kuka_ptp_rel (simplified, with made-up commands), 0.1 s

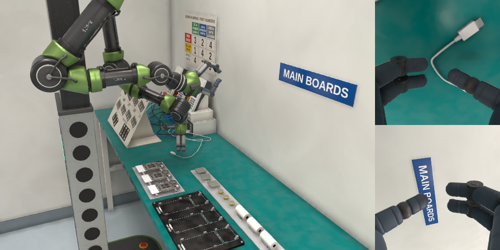R joints 1 -51 142 -2 -30 2, 387 -231 1263, 98 -4 20, -20 1 98, 21, tips 0 -20 129, 12 18 131, -12 19 131. L joints -47 -3 76 -36 -91 -61, 339 39 849, 1 -1 -100, 39 92 -1, 23, tips 0 21 129, 12 -19 130, -12 -20 130. Torso joints 842. Base. Camera -187 -1300 1557, 36 86 -38, 92 -38 0

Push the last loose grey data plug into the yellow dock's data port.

R: PTP_REL {A1 -0.13, A2 -0.04, A3 0.02, A4 -0.24, A5 0.03, A6 0.27}
R: GRIP(20.9)
L: PTP_REL {A1 1.94, A2 -0.95, A3 2.00, A4 4.02, A5 -2.71, A6 7.08}
L: GRIP(23.4)
